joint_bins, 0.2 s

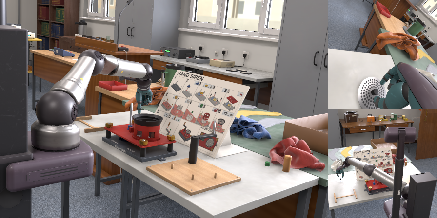R joints -46 73 -46 37 68 50 -41, 682 453 32, 0 0 -100, 64 77 0, 18, tips 15 24 125, 15 70 126, 6 43 74, -10 40 66, -22 39 59. Torso joints 590. Base. Camera -405 -1067 489, 61 75 -23, 78 -61 8

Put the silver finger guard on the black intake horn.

128 131 130 129 129 124 125 26 128 130 128 128 126 128 128 128 128 128 128 128 128 128 128 128 128 128 128
